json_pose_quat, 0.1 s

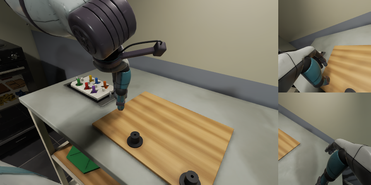R 383 -623 231, 0 0 -100, 94 -34 0, 119, tips 21 -14 152, 30 130 154, 6 130 155. L 528 -120 109, 1 1 -100, -91 -41 -1, 39, tips 21 -29 153, 33 -87 155, 9 -89 154. Camera 175 -281 362, 83 24 -51, 29 -96 3
{"right": {"position": [0.383, -0.623, 0.231], "rotation": [0.000, -0.820, -0.573, -0.003], "gripper": 0.119, "thumb": [0.021, -0.014, 0.152], "index": [0.030, 0.130, 0.154], "middle": [0.006, 0.130, 0.155]}, "left": {"position": [0.528, -0.120, 0.109], "rotation": [0.004, -0.839, 0.545, -0.001], "gripper": 0.039, "thumb": [0.021, -0.029, 0.153], "index": [0.033, -0.087, 0.155], "middle": [0.009, -0.089, 0.154]}}

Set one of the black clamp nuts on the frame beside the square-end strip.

{"right": {"rotation": [0.000, -0.820, -0.573, -0.004]}, "left": {"position": [0.492, -0.159, 0.104], "rotation": [0.002, -0.838, 0.545, 0.001], "gripper": 0.035, "thumb": [0.021, -0.030, 0.153], "index": [0.033, -0.086, 0.155], "middle": [0.009, -0.087, 0.154]}}
